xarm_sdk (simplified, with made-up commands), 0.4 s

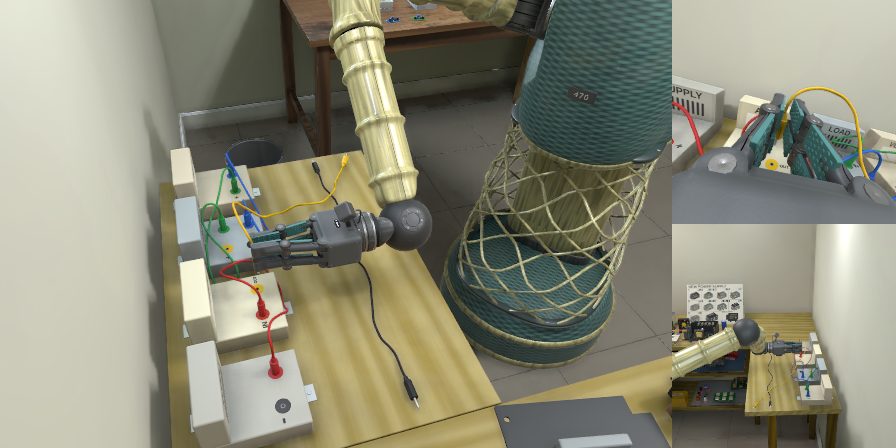R 972 -236 126, 79 -62 0, -62 -79 -1, 10. Base. Camera 1343 183 688, -59 -44 -68, -60 80 0
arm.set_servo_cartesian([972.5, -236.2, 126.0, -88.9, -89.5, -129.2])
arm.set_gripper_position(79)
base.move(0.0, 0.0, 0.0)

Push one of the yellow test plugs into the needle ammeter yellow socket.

arm.set_servo_cartesian([978.0, -240.3, 112.3, -104.1, -89.3, -113.9])
arm.set_gripper_position(0)
